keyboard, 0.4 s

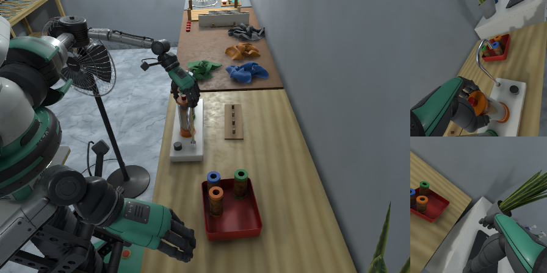R -111 502 270, 0 100 0, 100 0 0, 96, tips 15 -12 123, 21 106 124, 4 106 125, -13 107 122, -28 104 102. L -109 622 899, -1 100 1, -78 -1 63, 50, tips 16 -15 125, 21 -79 125, 4 -79 125, -13 -72 122, -28 -75 109. Base. Camera 806, -3 66 75, 100 4 0

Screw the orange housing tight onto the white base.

L> a1 e46 x14 thumb -2 24 8 index 0 -12 3 middle 0 -6 2
